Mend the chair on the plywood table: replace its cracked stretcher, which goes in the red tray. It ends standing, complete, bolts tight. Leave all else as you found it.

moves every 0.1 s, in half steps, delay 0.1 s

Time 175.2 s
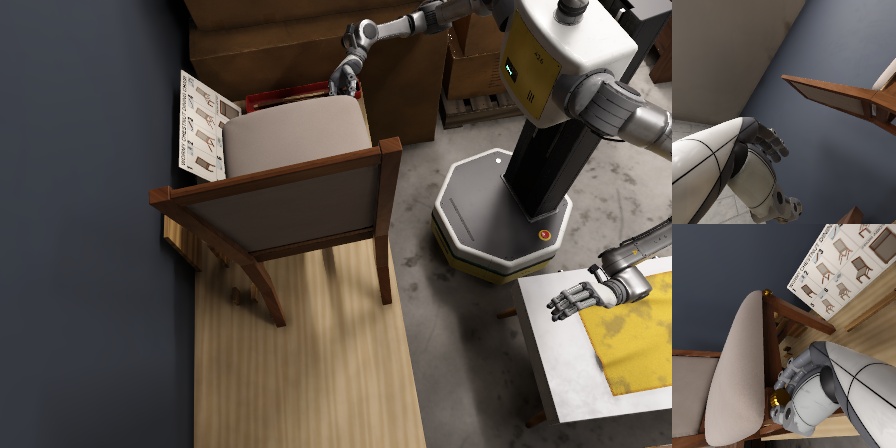C564 R477798500519498402420558484019t516532634i526567635m507568635r489546561e553818602 L603811335414526456530595498059t512487634i525411635m506411635r489411631e717785401

R502498500521498388500t504536484
R502498500521498388500t504536484e412442476
R502498500521498388500t504536484
R502498500521498388500t504536484
R502498500521498388500t504536484
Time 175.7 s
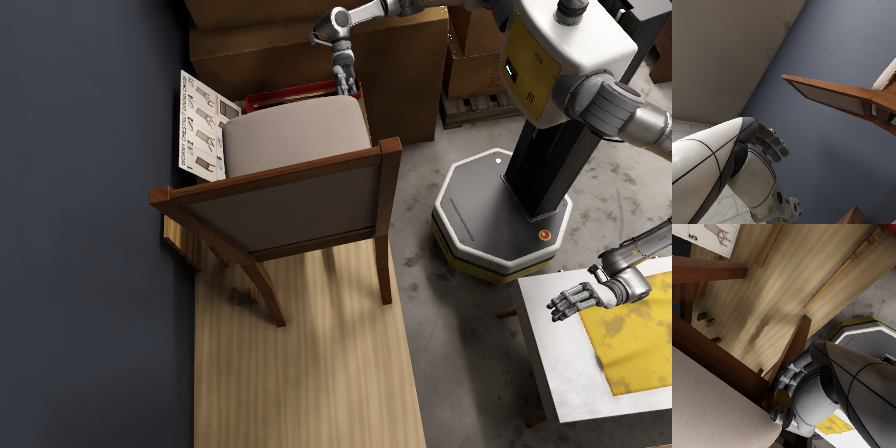C564 R477799500518499402509600500019t516532634i526567635m507568635r489547560e530799602 L603812334414526456530595498059t512487634i525411635m506411635r489411631e717785401

R502498500521498390500t504536484
R502498500519498390500t504536484
R502498500519498390500t504536484
R502498500519498390500t504536484
R502498500521500390500t504536484
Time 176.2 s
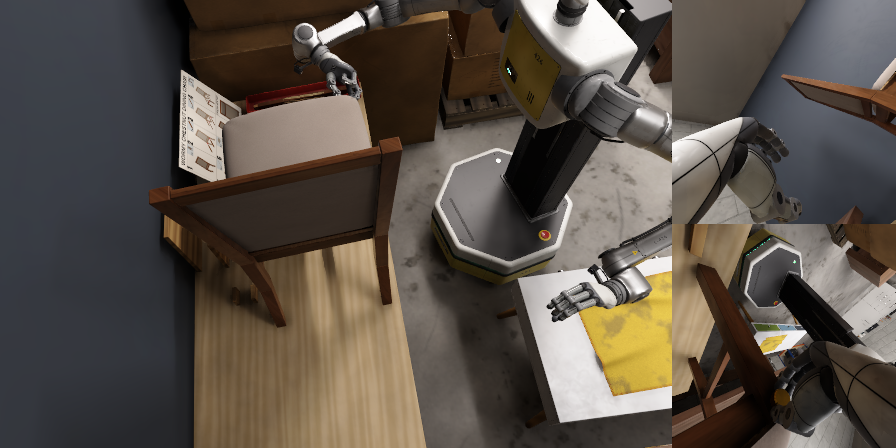C564 R477799500518499402589543516019t516532634i526567635m507568635r489547560e517796588 L603812334414527456530595498059t512487634i525411635m506411635r489411631e717785401

R502498500521500388500t504536484
R504498501519500388500t504536484
R502498500519500390500t504536484
R502498500519500390500t504536484
R502498500519500388500t504536484
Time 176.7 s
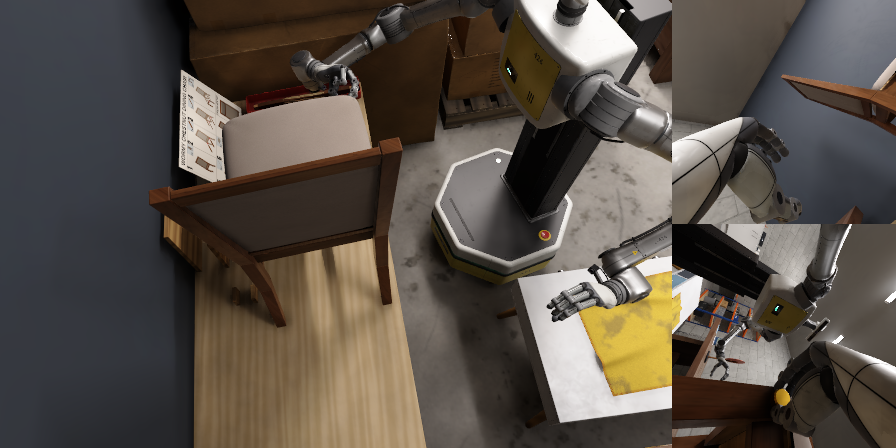C564 R477799500519500402582445515019t516532634i526567635m507568635r489547560e520806580 L603811334414526456530595498059t512487634i525411635m506411635r489411631e717785401

R502498502519502388500t504536484
R502498502519502388500t504536484
R502498502519502388500t504536484
R502498502519502388500t504536484
R502498502521502388500t504536484
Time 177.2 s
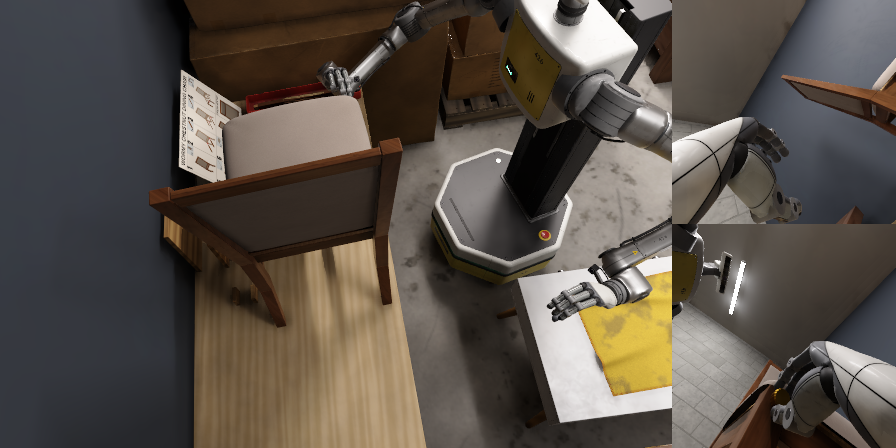C564 R478798500519500402495400499019t516532634i526567635m507568635r489547560e537815592 L603811335414526456530595498059t512487634i525411635m506411635r489411631e717785401

R502498500521502388500t504536484
R500498500521502388500t504537484
R502498500521502388500t504537484
R502500500521500390500t504537484m499482492
R502500500523500390500t504537484
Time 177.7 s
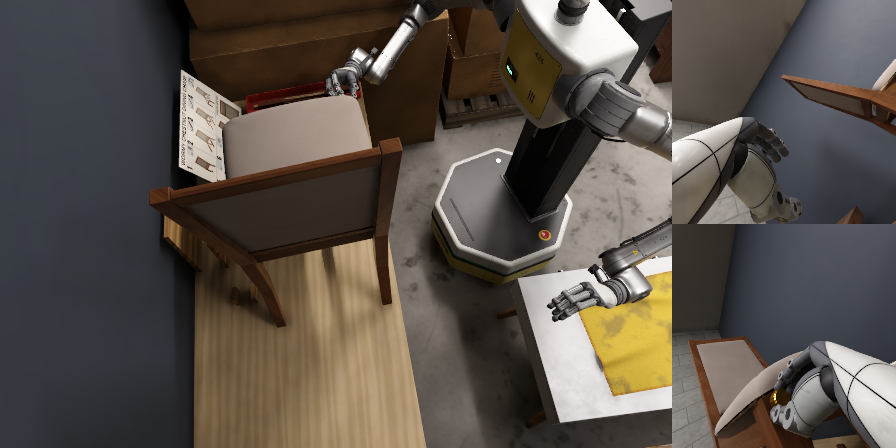C564 R477798500519499402413454484019t516532634i526566635m507567635r489547560e552808612 L603811335414526456530595498059t512487634i525411635m506411635r489411631e717785401

R502498500523500390500t504536484
R502498498523500390500t504536484m499482492
R502498498519498402500t504536484e429346533
R502498498517498418500t504536484m498483492
R500500498518498426500t504535484i496483493
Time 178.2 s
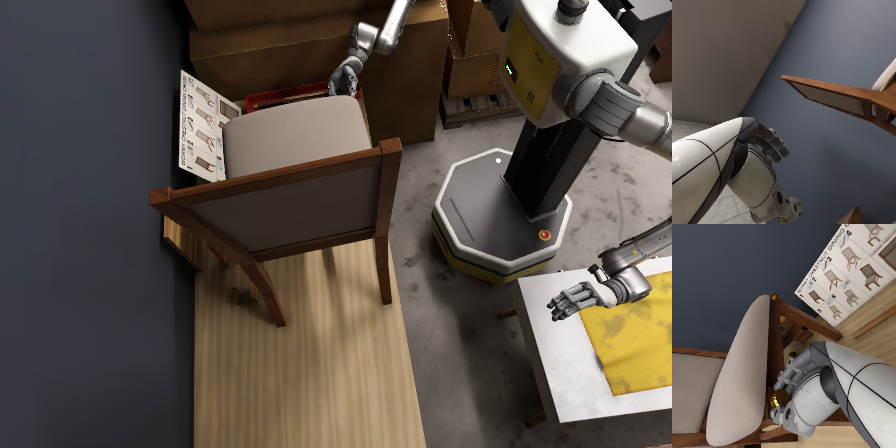C564 R477798500518498402415549483019t515532634i526566635m508568635r489547560e543781624 L603811335414526456530595498059t512487634i525411635m506411635r489411631e717785401

R500500500518500428500t504536484
R500500502517500430500t504538483m500483492e460428483
R502498500515498429500t504538483i498483494
R502500500515496417500t504538483
R500498500517496401500t504538483
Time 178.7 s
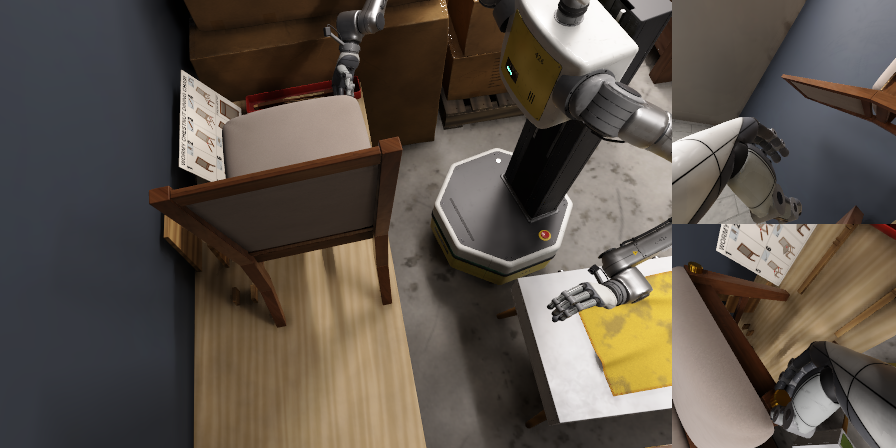C564 R477799500517499401463593493019t515531634i525566635m508567635r489547560e531756621 L603812334414526456530595498059t512487634i525411635m506411635r489411631e717785401

R502498500520498392500t504538483
R502498498521498388500t504537484
R502496498517496401500t504536484m498483492
R500496498512496425500t504536485i496484494m498484493
R500496498508498453500t504535485
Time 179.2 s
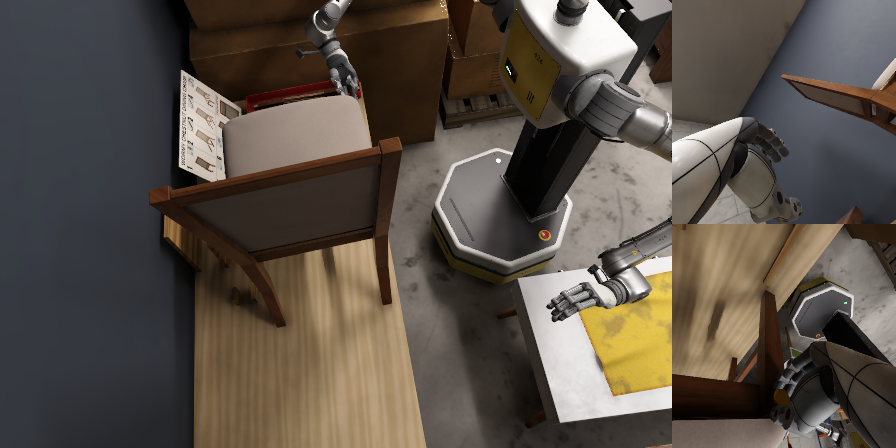C564 R478799500518500402552585509019t515531634i526566635m508567635r489547560e518759609 L603812334414527456530595498059t512487634i525411635m506411635r489411631e717785401

Rt504535486
R502498500t504534486
Rt504534486
Rt503532487i497485494m498484493
Rt501516495i499493498m499492497
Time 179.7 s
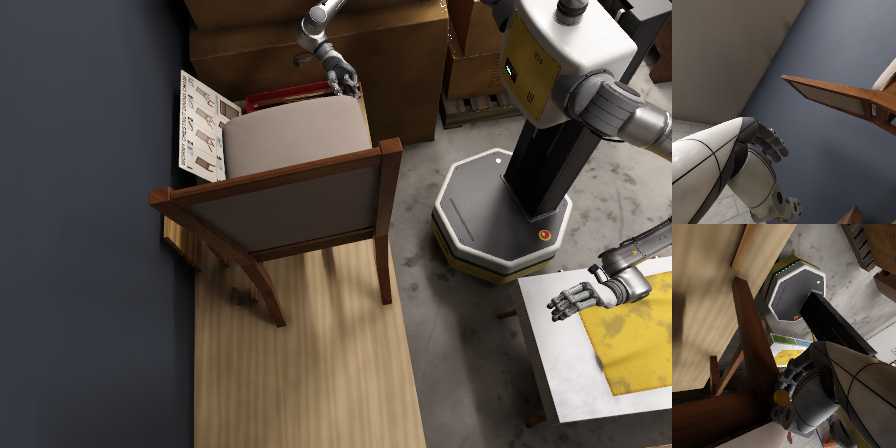C564 R477799500519500402568572513019t515532634i525566635m508568635r489547560e514761605 L603811335414526456530595498059t512487634i525411635m506411635r489411631e717785401

Rt500499500i501500500m501500500
Ri500501500m501501500
hold
Rt500500499i499501500m500501500
Rt500499500i500501500m500501500
Rt499496500i500505500m500506500r500499501
Rt499493500i500510499m500510499r500498505
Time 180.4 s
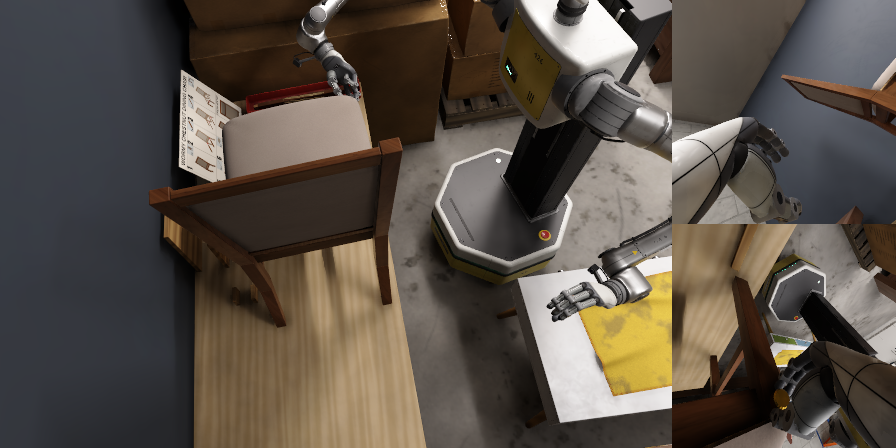C564 R477798500519500402568572513024t515529634i526569635m508570636r489547560e514761605 L603811335414526456530595498059t512487634i525411635m506411635r489411631e717785401

Rt499492500i499515499m499514499r500497507
Rt499492500i499517499m499513499r500498507
Ri499513500m499505501r500499505
Ri500508500m500500501r500500504
R501498504i501498501
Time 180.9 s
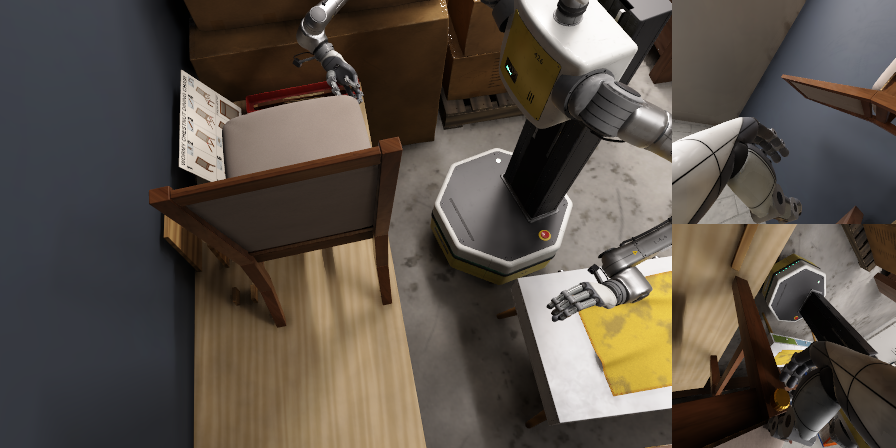C564 R477798500519500402568572513052t513519634i525588634m507586635r489544569e514761605 L603811334414526456530595498059t512487634i525411635m506411635r489411631e717785401

R501498510i501495501
R497500526i501494501
R494500544
R494498542494500527500i500498500
R497498522487500571500
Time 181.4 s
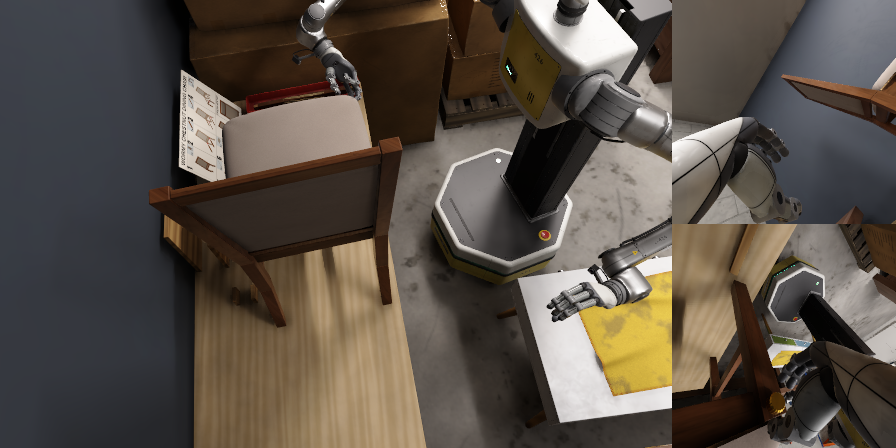C564 R477799505518500402568572513050t513517634i526585636m507584636r489544571e516761607 L603811334414526456530595498059t512487634i525411635m506411635r489411631e717785401

R501498506481502600500
R504496501479502612500
R502498500481502614500
R502498502481502614500e560478548
R502498502481502600500
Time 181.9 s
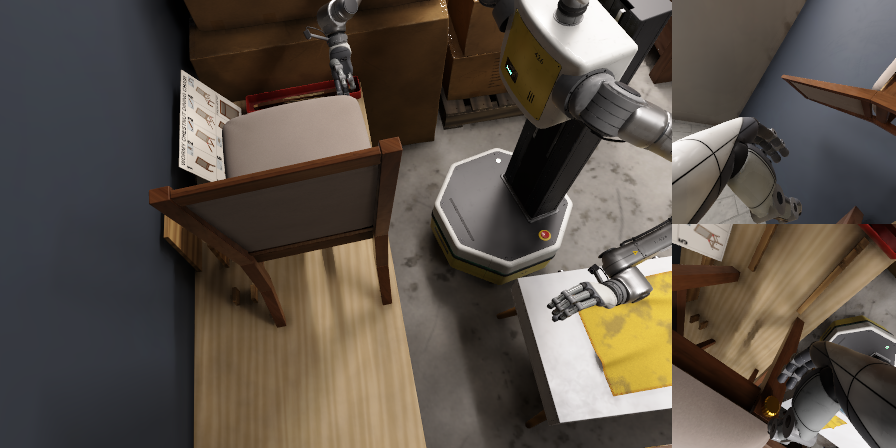C564 R476799507519500402493600498050t513517634i526584635m507584636r489544571e529756620 L603811335414526456530595498059t512487634i525411635m506411635r489411631e717785401

R504496501483502579500
R502496500487502565500
R502498500488502561500e526534514
R504498499485500567500
R506498499482500572500
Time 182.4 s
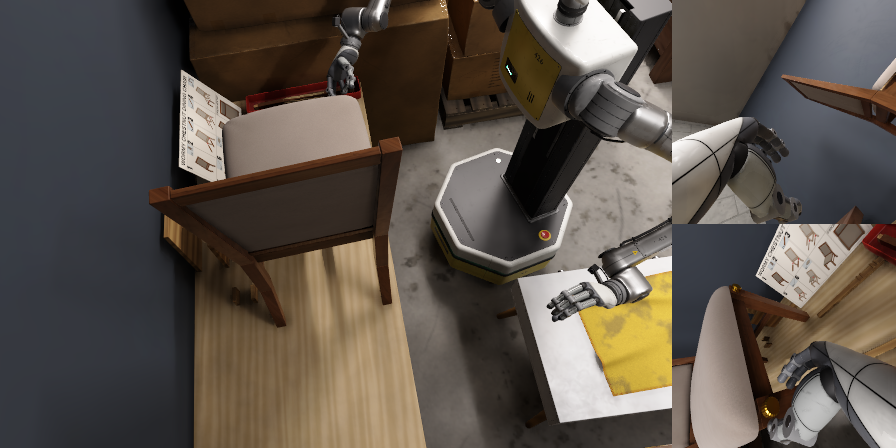C564 R476799507519501402428569487050t513517634i526584635m507584636r489544571e538757627 L603811334414526456530595498059t512487634i525411635m506411635r489411631e717785401

R503500504482502578500
R501500506478502592500
R500500502476502604500
R500502498475502610500
R502502498475502612500
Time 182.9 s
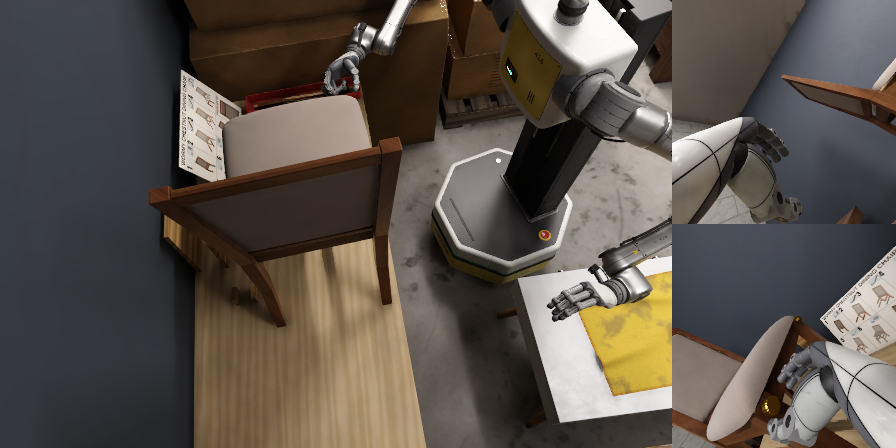C564 R476798508519501402402497481050t513517634i526584635m507584636r489544571e551789624 L603811335414526456530595498059t512487634i525411635m506411635r489411631e717785401

R502502498477500614500
R502502498477500612500
R502502498477498612500
R502500498477498612500
R502498498477498612500
